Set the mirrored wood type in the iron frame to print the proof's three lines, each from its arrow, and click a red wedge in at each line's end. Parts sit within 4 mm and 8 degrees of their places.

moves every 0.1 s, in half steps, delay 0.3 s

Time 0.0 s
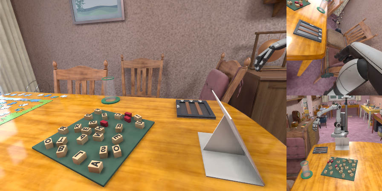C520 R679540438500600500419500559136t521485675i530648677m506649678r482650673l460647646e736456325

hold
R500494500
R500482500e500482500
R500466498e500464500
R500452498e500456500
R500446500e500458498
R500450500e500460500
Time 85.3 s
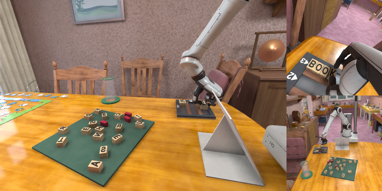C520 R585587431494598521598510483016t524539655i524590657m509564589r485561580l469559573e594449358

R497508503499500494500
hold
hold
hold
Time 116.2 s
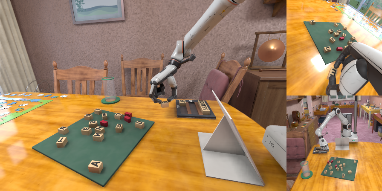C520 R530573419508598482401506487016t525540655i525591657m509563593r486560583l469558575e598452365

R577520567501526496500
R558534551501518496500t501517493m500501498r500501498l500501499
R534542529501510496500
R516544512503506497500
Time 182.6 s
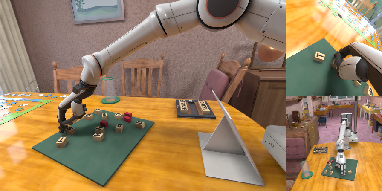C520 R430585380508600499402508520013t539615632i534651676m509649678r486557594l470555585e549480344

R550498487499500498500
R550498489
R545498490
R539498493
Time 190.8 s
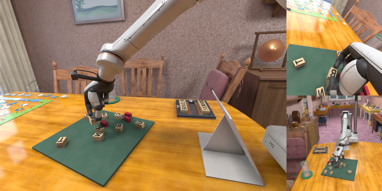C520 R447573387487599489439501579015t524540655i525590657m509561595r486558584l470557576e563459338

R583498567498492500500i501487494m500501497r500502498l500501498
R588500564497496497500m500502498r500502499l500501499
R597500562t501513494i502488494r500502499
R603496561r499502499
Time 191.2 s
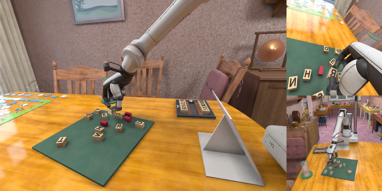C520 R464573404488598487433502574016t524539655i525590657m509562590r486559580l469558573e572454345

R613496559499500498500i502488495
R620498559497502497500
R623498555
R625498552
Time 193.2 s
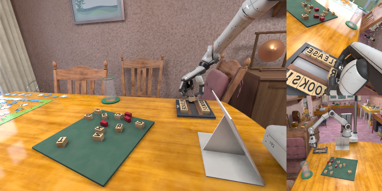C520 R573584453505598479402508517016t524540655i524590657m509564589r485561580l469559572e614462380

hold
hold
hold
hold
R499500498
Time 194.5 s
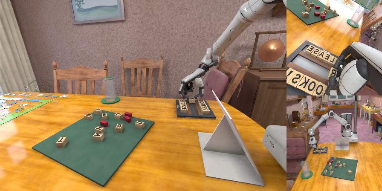C520 R573586453505598479402509517016t524540655i524590657m509564589r485561580l469559572e614463381

R498502501
R498502500501500502500
R502506499503500507500
R504508499502500511500
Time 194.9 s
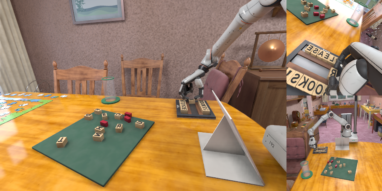C520 R572587454504597477402509518016t524540655i524590657m509564589r485561580l469559572e614465383

R504508499502500511500
R504506499502500509500
hold
hold
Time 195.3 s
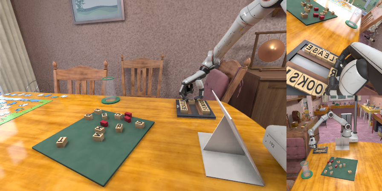C520 R573589454499598478402503518016t525540655i524590657m509564589r485561580l469559572e615466384

R500500498
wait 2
Rt501510496i502490495
Rt500504499i501496499
Rt500499500i500501500
R500498498t500499500
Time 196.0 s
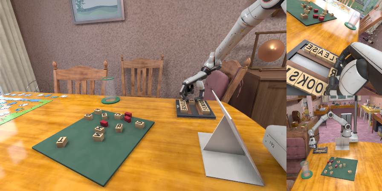C520 R573589454497598479402501518016t525539655i524590657m509564589r485561580l469559572e616466384

Rt500498500i500503500
R499496498t499497500i499503500
R499486498t499495500i499505500
R496474499500502500500t500497500i499504500m500499502r500499501l500499501
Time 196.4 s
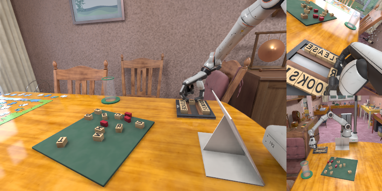C520 R573589454497598479402501518019t524538655i525592657m509564589r485561580l469559572e616466384

R484462500500510500500t500500499m500499507r501496504l501497504
R463456500500518500500t500502500m500497510r500497509l501497508
R432462501502532500500m500498511r500500507l502498507
R407472503502544500500i500500499m500500508r500500504l501500503
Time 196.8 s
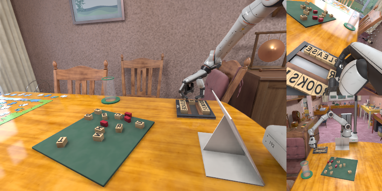C520 R571585454496598479402501521024t524535655i524597657m509563592r486559581l468558574e616463382

R385484502502552499500m500501505r500500503l501500502
R374492501502552499500m500501503r500500503l500500502
R372494495502546499500r500500503l500500502
R373494491504540501500r500500503l500500503
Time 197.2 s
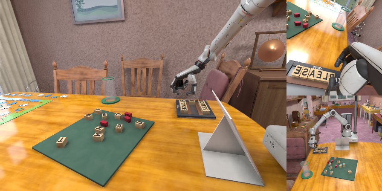C520 R549579455490598481416501553022t524536655i524597656m509562604r486558589l470556581e608456374

R378494488506532501500
R383494483504524499500r500499502l501500502
R388494478504516499500
R393494473504510501500
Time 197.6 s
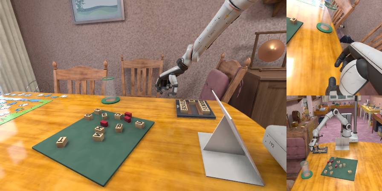C520 R522578454486598485433502574022t524536655i524597656m509562605r486558593l469556584e596455368

R397496468504508501500
R403496465
R406496462502504500500
R415496462502504500500
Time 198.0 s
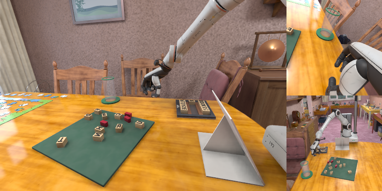C520 R499578448486598487439501579022t524536655i524597656m509562605r486557594l470556585e586457365

R419498459502504500500
R428496458502506500500
R432496457502508500500
R434498456502508500500
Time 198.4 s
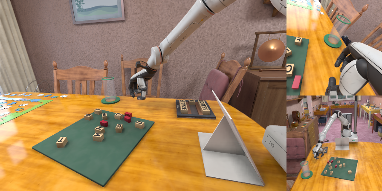C520 R483577441486598488441501581022t524536655i524597656m509562605r486557594l470556585e577460361

R434498456502510500500
R435498454500512500500
R428500446500516500500
R423504443502518500500
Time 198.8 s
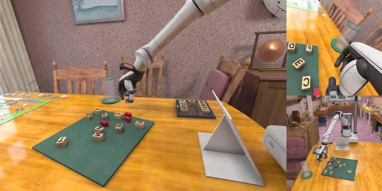C520 R468577432486599490446501584022t524536655i524597656m509562605r486557594l470556585e569463357

R425516441502518500500
R438526451502516500500
R459534466500512500500
R478538480500506500500
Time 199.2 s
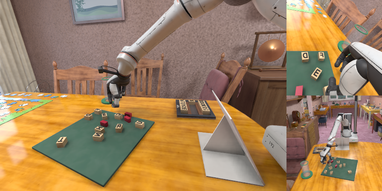C520 R451579420485599492457501590022t524536655i524597656m509562605r486557594l470556585e559469351

R494532492
R500522498
hold
hold
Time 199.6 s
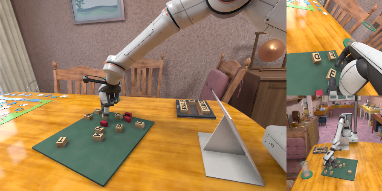C520 R445587415485599493463501593022t524536655i524597656m509562605r486557594l470556585e554476349

R502498500
hold
hold
hold
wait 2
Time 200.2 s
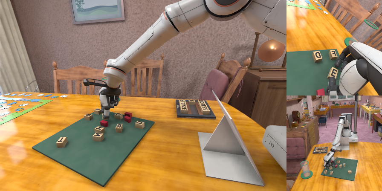C520 R445588415485599493462501593022t524536655i524597656m509562605r486557594l470556585e553476350

R504496501
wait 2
R500498498
R500498498500502502500t501505499i501495500
R502498499
R504498499t500504500i500495500
Rt500502500i500495500
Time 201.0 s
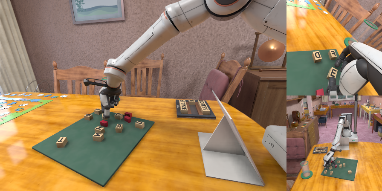C520 R445588415485599493463501593021t524537655i524597656m509562605r486557594l470556585e553476350

Rt499499499i500498499
Rt500506497i501493497m500500497r500501497l500500497
R502492499t501512495i502488494m500499495r500500496l501500496
R502480499t502515495i503487494r500500496
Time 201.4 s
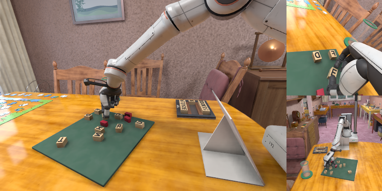C520 R445588415484598493463501593015t524540655i524592657m509562605r486557594l470556585e554476350

R504464501t502517494i503485493m500500495r500500496l501501496
R508448502500502500500m500500496r500500496
R524444504498510500500m500500496r500501496l501501497
R547448509498522500500m500500496r500501496l500501497
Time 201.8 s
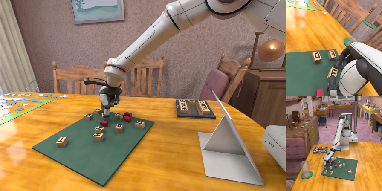C520 R446584415484598493463500593015t524540655i525591656m509562599r486557589l470556580e555474349

R576462516498536500500i502484493m500500496r500501496l500501497
R602476520498548500500m500500496r499501496l500501497
R622490524496556499500m500501496r499501497l500501497
R629496526496560499500
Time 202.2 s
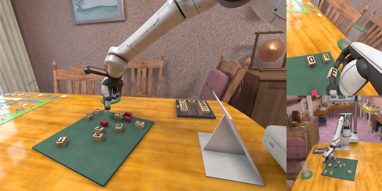C520 R452575417483598494474501597015t524540655i525591656m509562595r486558585l470558576e561465347

R633500529498562500500m500502498r500502498l500501498
R631500529499564498500
R629500528497562497500
R631500527497562497500
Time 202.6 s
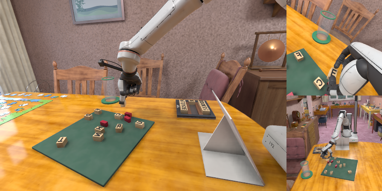C520 R478573423480598500516504599015t525540655i524591656m509563590r486559581l469559573e569456345

R631502527498562500500
R631500527498564500500
R631502529499564498500
R631500529498564500500
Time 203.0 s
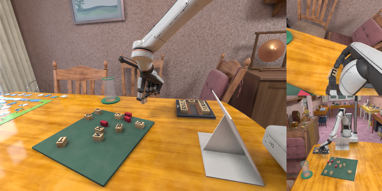C520 R506573429480598507558506581016t525540655i524591656m509564589r486560580l469559572e576452347

R631502527498564500500
R631500527498562500500
R627502528498562500500
R625506527500560500500
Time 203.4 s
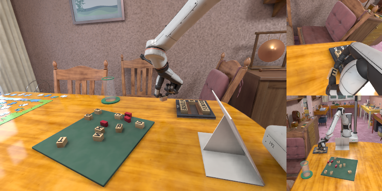C520 R534573436483597515589509545016t525540655i524591656m509564589r486560580l469559572e582451351

R611516524500554500500
R591528517500544498500
R563538513500532498500
R534544506500516498500
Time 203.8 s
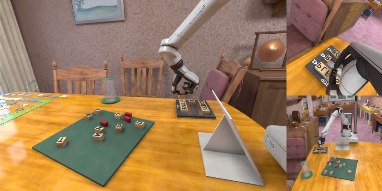C520 R561574443489597520599511503016t525540655i524591656m509564589r486560580l469559572e588451358

R516540502500506498500
R506528499
R502514499
R500504498500500500500
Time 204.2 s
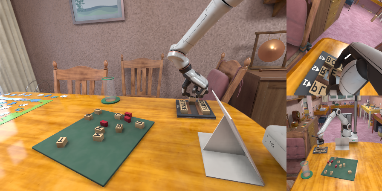C520 R572582445493597522598510484016t525540655i524591656m509564589r486560580l469559572e588456364

R501500496
hold
hold
hold
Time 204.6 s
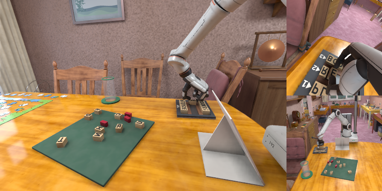C520 R573586446494597522598510483016t525540655i524591656m509564589r486560580l469559572e588457365

hold
R500498498
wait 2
R500502498
R500504502
R499506504
R501504502
R504502499
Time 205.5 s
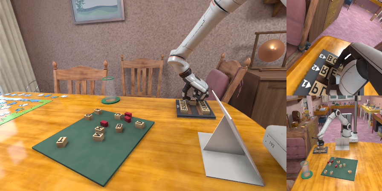C520 R572586446494597522598510483016t525540655i524591656m509564589r486560580l469559572e588457366

R502502499500500498500
R500504500500500492500
R498508501498500489500
R498510501498500489500
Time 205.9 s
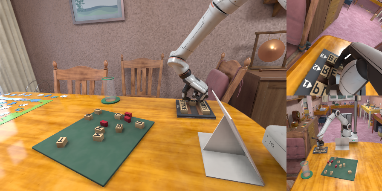C520 R573587446494597522598509483016t525540655i524591656m509564589r486560580l469559572e587458366

R498508501500500492500
hold
R502498499500500502500
R502498499
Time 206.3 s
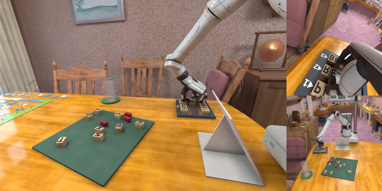C520 R572589447502598521598501483016t525540655i524591657m509564589r486560580l469559572e584462369

hold
hold
hold
hold
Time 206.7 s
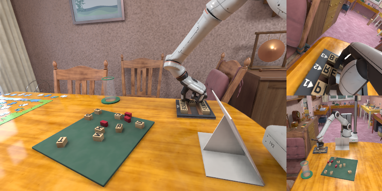C520 R572589447501598520598502483016t525540655i524591657m509564589r486560580l469559572e584462369

Rt500513495i502488496r500501499
R500498498502502500500t500504499i501496499r500501500
Rt500499500i500501500r500499500
R500498498500500500500t500498500r500499500
Rt500497500i499503500
R500496498t499496500i499505500m500499503r500499502l500499502
